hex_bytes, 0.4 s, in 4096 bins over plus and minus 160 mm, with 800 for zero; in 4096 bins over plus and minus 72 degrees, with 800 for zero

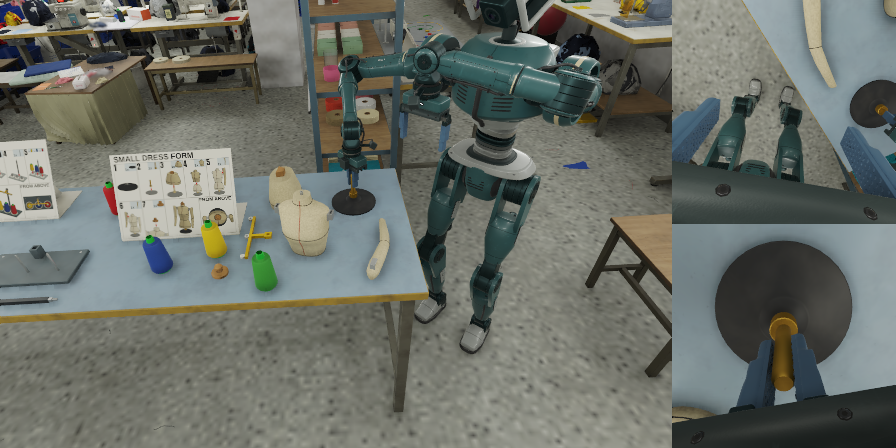R 18 816 1237, 0 100 0, 61 0 -79, 15. L 201 504 954, 0 100 0, -72 0 69, 110. Base. Camera 906, -3 63 77, 100 5 0

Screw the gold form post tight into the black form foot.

8008008008037FEC2FFFF800800800800800800000800800800
